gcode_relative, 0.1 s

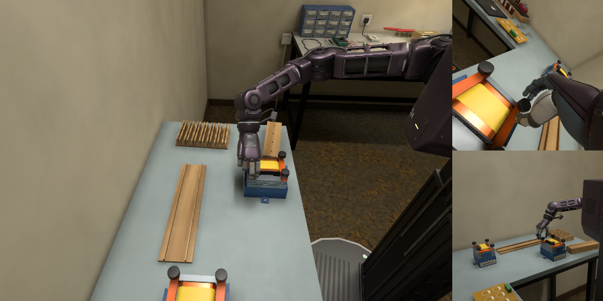R 491 120 117, 0 0 -100, -38 92 0, 34, tips 13 16 104, 20 63 105, 6 62 105, -8 34 56, -18 33 50. Base. Camera 382 652 662, 25 -71 -66, -94 -34 1

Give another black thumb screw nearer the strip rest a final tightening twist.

G91 G1 X0.1 Y-0.2 Z-0.4 A0.0 B0.0 C0.0 S26.9
M100 (thumb) 0.0 1.1 0.0
M100 (index) 0.0 -2.4 0.0
M100 (middle) 0.0 -1.5 0.5
